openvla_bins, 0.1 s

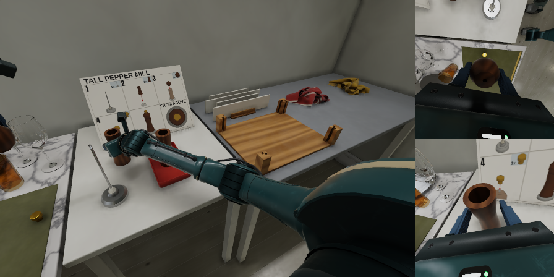R -339 14 673, -67 0 74, 66 -46 60, 64. L -449 1 386, 0 80 59, 31 56 -76, 57. Base. Camera 511, 0 -80 -60

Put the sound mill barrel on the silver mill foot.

127 131 131 128 128 128 149 128 128 128 128 128 128 110 128 128 128
